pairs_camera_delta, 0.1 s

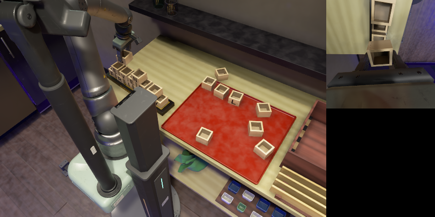R -192 -263 1278, -11 56 82, -52 67 -53, 56. Base. Camera 1795, -7 -64 -76

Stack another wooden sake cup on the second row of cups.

position x=-23 y=-5 z=+38 rotation rx=+1.0 ry=+4.2 rz=+5.1 grip=-10 | base forward=+0 left=+0 turn_left=+0.0
